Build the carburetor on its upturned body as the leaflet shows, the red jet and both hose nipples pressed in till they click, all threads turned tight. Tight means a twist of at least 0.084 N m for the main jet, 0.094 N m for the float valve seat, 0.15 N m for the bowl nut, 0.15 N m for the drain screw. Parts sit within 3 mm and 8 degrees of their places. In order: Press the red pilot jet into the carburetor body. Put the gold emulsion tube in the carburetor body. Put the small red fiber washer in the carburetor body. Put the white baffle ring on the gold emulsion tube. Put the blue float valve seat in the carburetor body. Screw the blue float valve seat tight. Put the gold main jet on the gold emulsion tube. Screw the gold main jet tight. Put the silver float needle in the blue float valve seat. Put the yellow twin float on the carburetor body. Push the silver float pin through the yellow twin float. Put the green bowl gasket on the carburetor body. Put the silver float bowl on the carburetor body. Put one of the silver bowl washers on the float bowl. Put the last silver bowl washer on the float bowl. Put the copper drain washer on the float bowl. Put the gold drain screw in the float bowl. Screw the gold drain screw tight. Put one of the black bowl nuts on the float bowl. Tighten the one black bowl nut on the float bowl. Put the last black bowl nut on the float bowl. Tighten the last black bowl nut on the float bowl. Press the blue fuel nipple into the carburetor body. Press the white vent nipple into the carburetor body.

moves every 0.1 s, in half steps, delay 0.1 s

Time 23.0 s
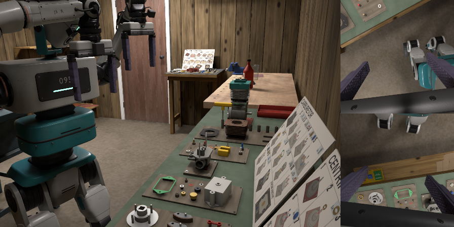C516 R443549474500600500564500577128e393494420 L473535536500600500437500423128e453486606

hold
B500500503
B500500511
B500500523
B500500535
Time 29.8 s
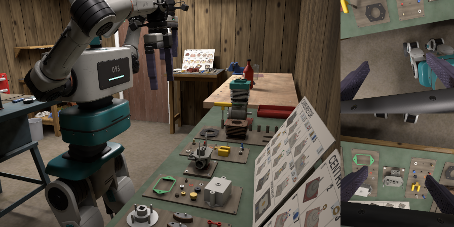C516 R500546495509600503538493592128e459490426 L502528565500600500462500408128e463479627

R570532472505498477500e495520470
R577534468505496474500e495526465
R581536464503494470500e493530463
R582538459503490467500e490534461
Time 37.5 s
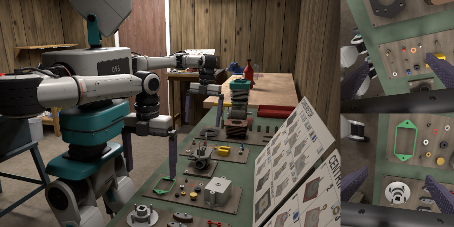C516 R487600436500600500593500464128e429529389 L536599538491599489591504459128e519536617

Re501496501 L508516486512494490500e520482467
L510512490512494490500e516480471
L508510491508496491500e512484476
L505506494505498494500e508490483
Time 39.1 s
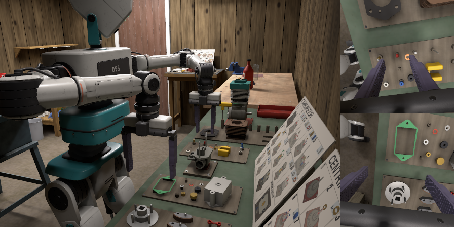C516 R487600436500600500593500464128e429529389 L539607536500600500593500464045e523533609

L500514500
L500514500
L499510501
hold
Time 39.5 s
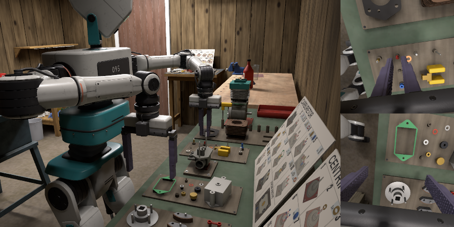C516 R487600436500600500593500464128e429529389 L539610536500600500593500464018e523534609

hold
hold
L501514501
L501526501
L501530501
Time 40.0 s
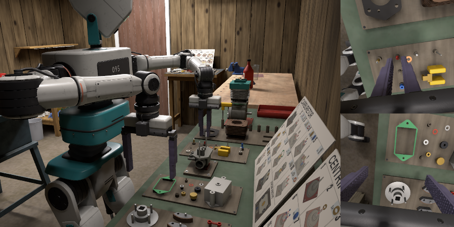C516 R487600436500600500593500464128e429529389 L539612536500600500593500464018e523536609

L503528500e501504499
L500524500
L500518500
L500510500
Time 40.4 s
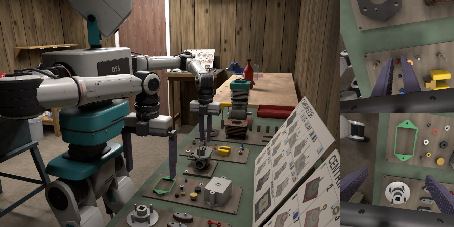C516 R487600436500600500593500464128e429529389 L539617536500600500593500464018e523537608

hold
hold
L500500500500500500482
hold
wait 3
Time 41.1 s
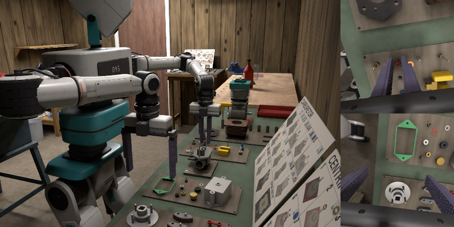C516 R487600436500600500593500464128e429529389 L539618536500600500593500464009e523537608

hold
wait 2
L500492500
L500484500
L500474500
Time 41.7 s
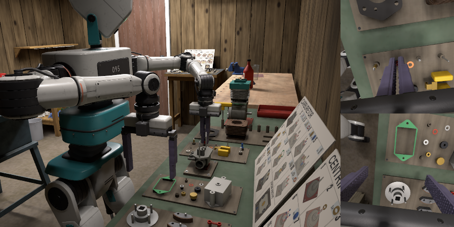C516 R487600436500600500593500464128e429529389 L539617536500600500593500464006e523537609

L500462500
L500438500
L500416497
L498404487
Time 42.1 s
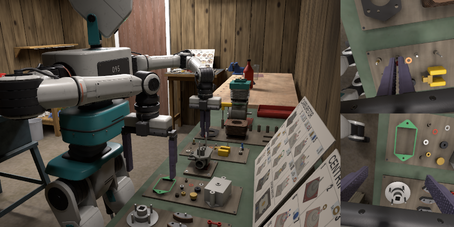C516 R487600436500600500593500464128e429529389 L539606536500600500593500464006e523532609

L495404473e508456477
L493416449
L491434428
L487458411
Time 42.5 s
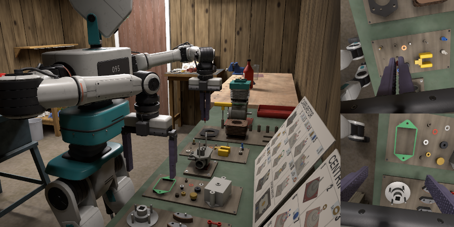C516 R487600436500600500593500464128e429529389 L538587528500600500593500464006e526523600

L486478401
L486490396
L486498396
L486504396
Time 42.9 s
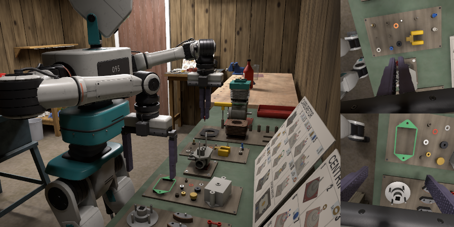C516 R487600436500600500593500464128e429529389 L535582507499600501593501464006e530521578

L487514403e496496411
L492546438
L496574475
L501574496
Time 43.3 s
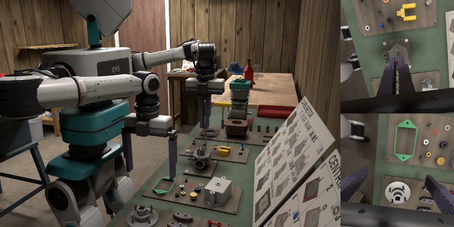C516 R487600436500600500593500464128e429529389 L533589490500600501593501464006e530524564

L501552501
L500526500
hold
hold
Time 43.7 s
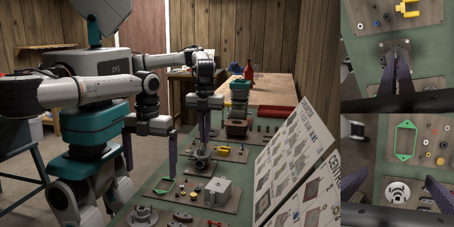C516 R487600436500600500593500464128e429529389 L533598489500600500593500464006e530527564

hold
L501506501
L501512501
L501516501
L500514500
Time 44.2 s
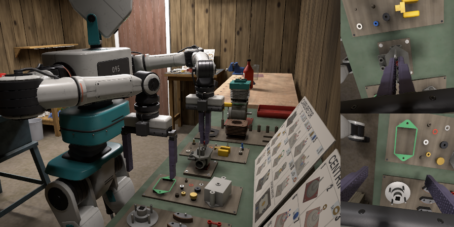C516 R487600436500600500593500464128e429529389 L533600490500600500593500464006e531528564

hold
hold
hold
L500502500
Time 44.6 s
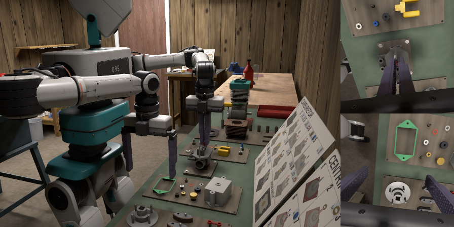C516 R487600436500600500593500464128e429529389 L533600490500600500593500464006e531529564

L500488500
L500486500
hold
hold
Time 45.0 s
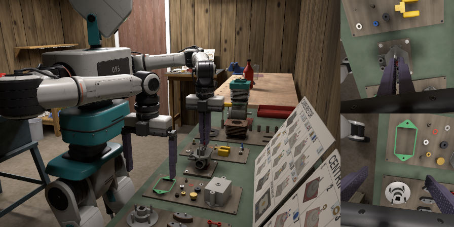C516 R487600436500600500593500464128e429529389 L533599490500600500593500464006e530528565

L500502500
L500506500
L500510500
L500512500
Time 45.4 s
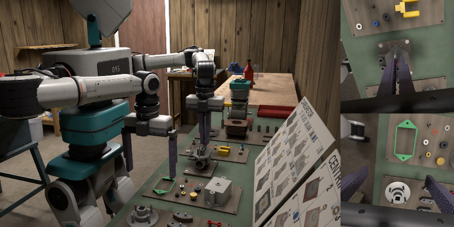C516 R487600436500600500593500464128e429529389 L533600490500600500593500464006e531528564

hold
hold
L500506500
hold
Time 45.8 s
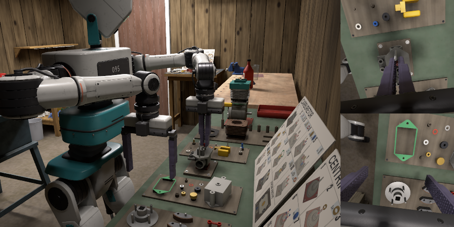C516 R487600436500600500593500464128e429529389 L533602490500600500593500464006e531529564

hold
hold
L500506500
L500510500
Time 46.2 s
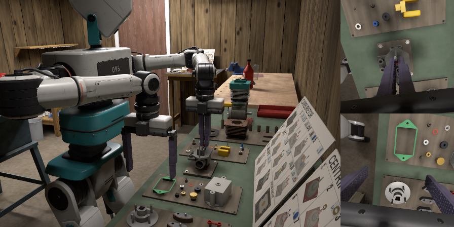C516 R487600436500600500593500464128e429529389 L533602490500600500593500464006e531529565

L500512500
L500516500
L500518500
hold
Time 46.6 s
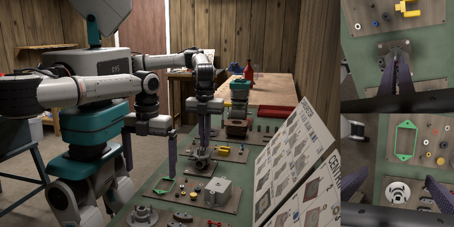C516 R487600436500600500593500464128e429529389 L533602490500600500593500464006e531530565

hold
L500506500
L500496500
L500494500
hold
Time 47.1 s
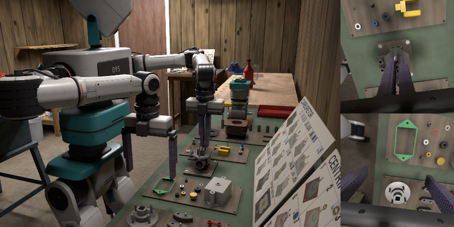C516 R487600436500600500593500464128e429529389 L533602490500600500593500464006e531529564

hold
hold
L500496500
L500500500500500500510
L500500500500500500509
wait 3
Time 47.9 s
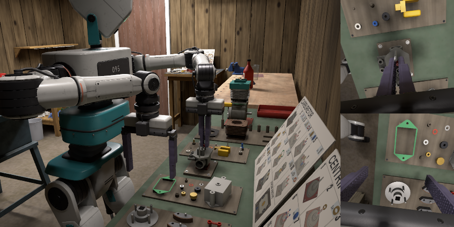C516 R487600436500600500593500464128e429529389 L533602490500600500593500464016e531529564

hold
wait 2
L500480500
L500458500
L500434503
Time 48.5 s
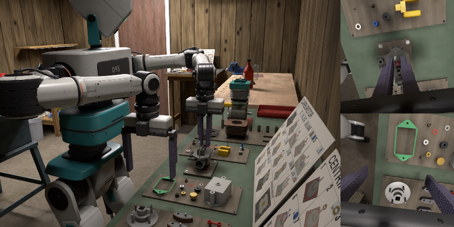C516 R487600436500600500593500464128e429529389 L533599489500600500593500464015e530527565

L499424510
L496442543
L491472577
L490490595500500500500
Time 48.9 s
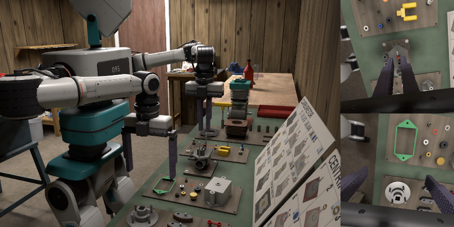C516 R487600436500600500593500464128e429529389 L532586496500600500593500464015e530522574

L490498598
L489502597e487500595
L489502597
L490508598
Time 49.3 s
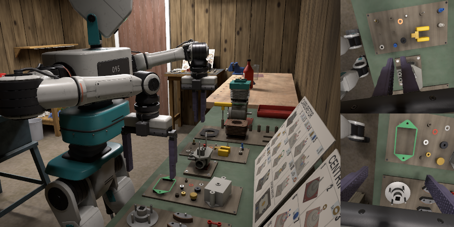C516 R487600436500600500593500464128e429529389 L530585517501600499593499464015e527522595

L490516595
L490534587
L492554572
L496572543
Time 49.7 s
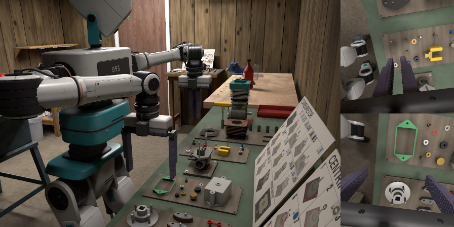C516 R487600436500600500593500464128e429529388 L528591536500600499593499464015e520528613

L499578516
L500564503
L500544500e503508494
L500522500
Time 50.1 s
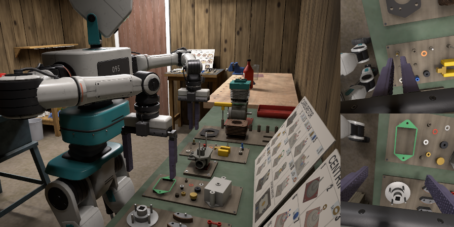C516 R487600436500600500593500464128e429529389 L527605540500600500593500464015e520533615

L500506500
hold
hold
L500516500
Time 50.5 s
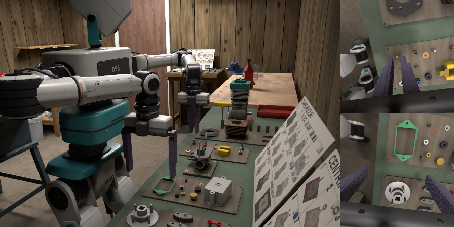C516 R487600436500600500593500464128e429529389 L527607540500600500593500464015e520533615

L500532500
L500536500
L501530499
L500524500
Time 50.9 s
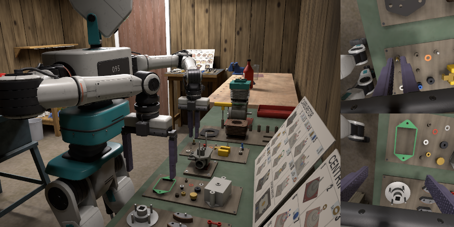C516 R487600436500600500593500464128e429529389 L527614540500600500593500464015e520535614

L500520500
L500512500
L500504500
hold
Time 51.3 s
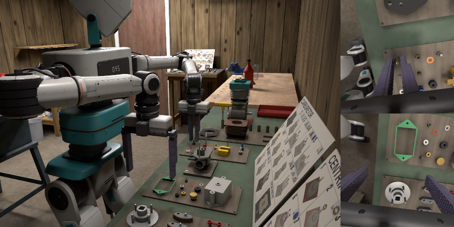C516 R487600436500600500593500464128e429529389 L527617540500600500593500464015e520537614

L500500500500500500485
hold
hold
hold
hold
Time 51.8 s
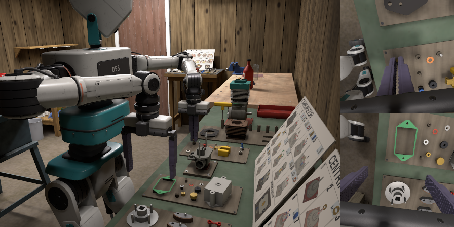C516 R487600436500600500593500464128e429529389 L527617540500600500593500464005e520537614

hold
L500492500
L500482500
L500474500
L500464500
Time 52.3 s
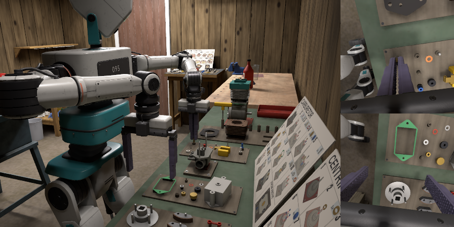C516 R487600436500600500593500464128e429529389 L527614540500600500593500464005e520535614

L499444499
L499424499
L500410492
L501408479e509460478
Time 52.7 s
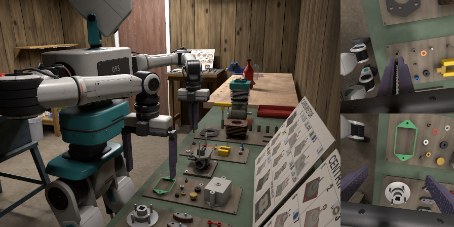C516 R487600436500600500593500464128e429529389 L527598539500600500593499464005e520530614

L504416457e520456453
L505430436e526458434
L505450419
L506472406
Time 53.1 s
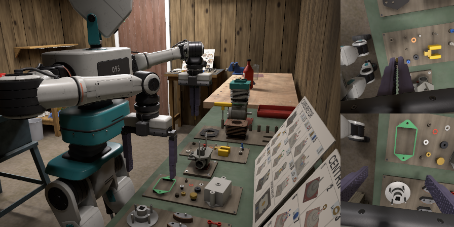C516 R487600436500600500593500464128e429529389 L528583527500600500593500464005e525521601

L506488401
L507496399
L507500399
L507502399
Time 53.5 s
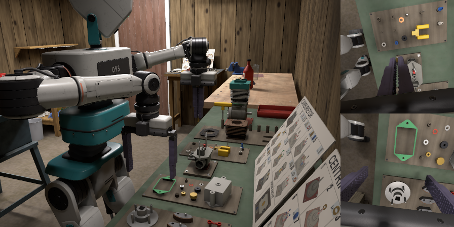C516 R487600436500600500593500464128e429529389 L530581505499600501593501464005e530519579

L507504399
L507512405
L507540435
L505568469
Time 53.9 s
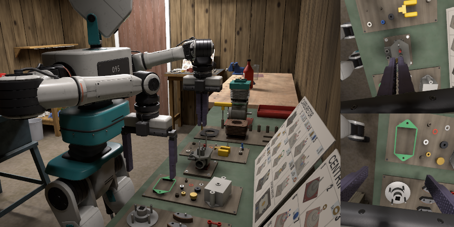C516 R487600436500600500593500464128e429529389 L531584486500600501593501464005e529521560

L503568491
L501548501
L501522501
L500508500
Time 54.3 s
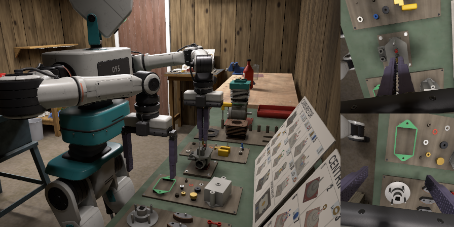C516 R487600436500600500593500464128e429529389 L531595485500600500593500464005e530526560

hold
hold
L501506501
L501514501
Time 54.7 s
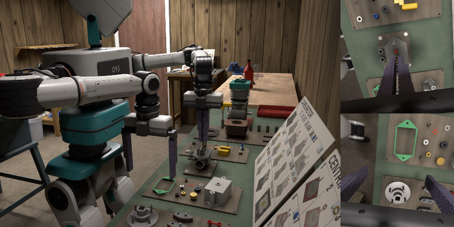C516 R487600436500600500593500464128e429529389 L531596485500600500593500464005e530527560

L500516500
L500514500
L500514500
L500512500
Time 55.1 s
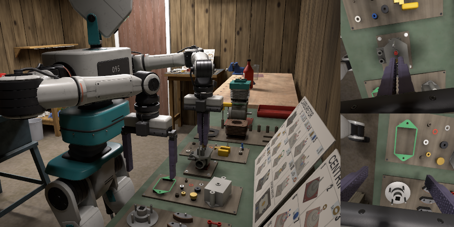C516 R487600436500600500593500464128e429529389 L531599485500600500593500464005e530528560

L500512500
L500512500e500500500
Le500498500
L500502500
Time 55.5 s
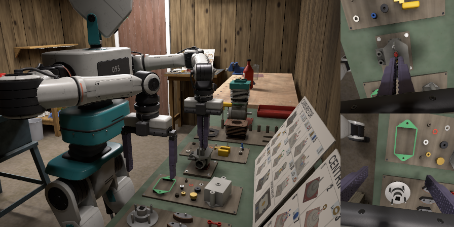C516 R487600436500600500593500464128e429529389 L531601485500600500593500464005e530529560

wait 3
L500500500500500500510
L500500500500500500509
hold
hold
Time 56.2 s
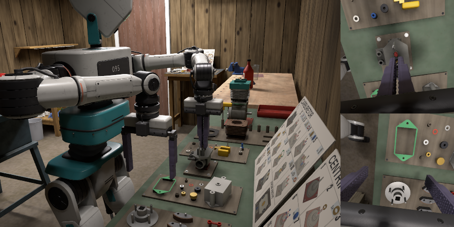C516 R487600436500600500593500464128e429529389 L531601485500600500593500464015e530529560

hold
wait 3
L500478500
L500454503
L499432510
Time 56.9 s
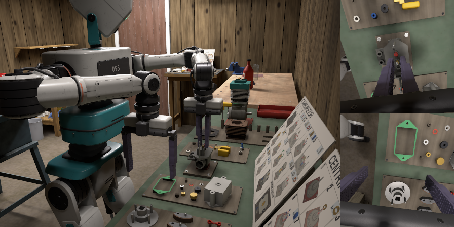C516 R487600436500600500593500464128e429529389 L531598485500600500593500464014e530526560

R503500503500502500486 L499424524
R516502509500516500500 L499448557
R533504517500532500460 L500482588
R553508528500552500500 L500500605
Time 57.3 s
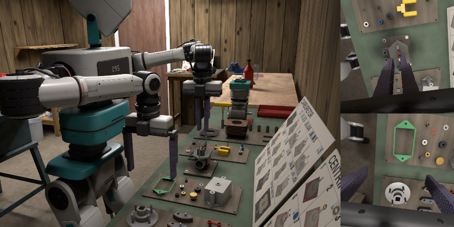C516 R489600438500600500590500456128e433529390 L531585494501600500593499464014e530521572

R565510536500566500460 L500502608501500501503e495500602
R572510540500574500460 L499500606e486498602
R576510542500578500460 L499500606501500501506
R576512542499578499460 L499502606
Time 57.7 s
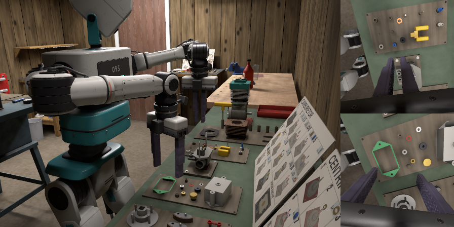C516 R504603446499600500557501418088e449530398 L531585517501600499593499464014e527522595

R575518540499576499460 L499504606501500501509
R560538532499560499460e554512542 L499508603
R540554521500542497500e533518529 L500518599
R520554511500522497500 L499544576
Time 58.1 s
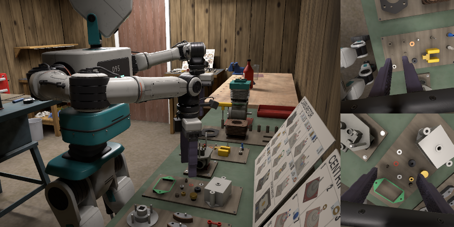C516 R518609454499600500511500401088e461532407 L531586539501600499593499464023e518525617

R506542503501508499460 L499566548501500501507
R501520499501500499460 L501560520
R500508497499498499476 L500546506
L500524500
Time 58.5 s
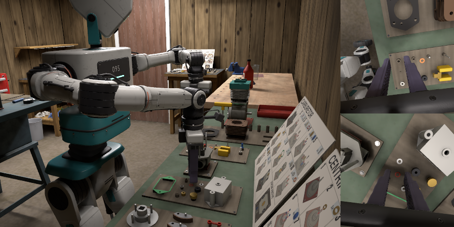C516 R520616455500600500504500400018e462535408 L530598548500600499593500464030e515531622

R500500500500500500500
hold
hold
R499514499 L500500500
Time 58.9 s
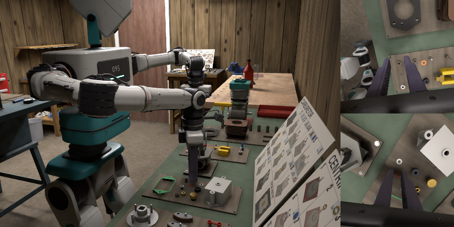C516 R520616454500600500504500400018e462535408 L530600548500600500593500464030e515531622

R499526499500502500500
R499528499
R501520499
R500512500
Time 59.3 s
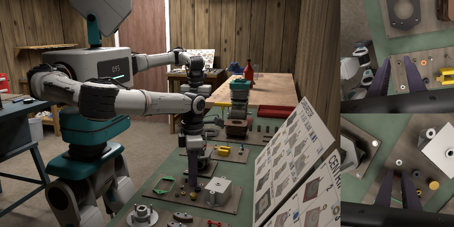C516 R519621454500600500503500400018e462538408 L530600548500600500593500464030e515531622

R499504504
R499504518
R498504534
R499504545
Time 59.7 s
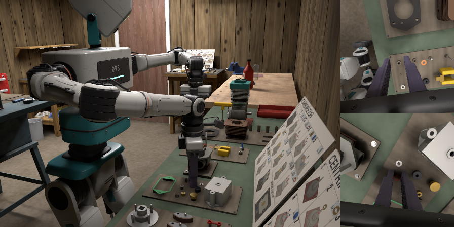C516 R520621456500600499503499400017e464538410 L530600548500600500593500464030e515531622

R498504542
R498504528
hold
hold
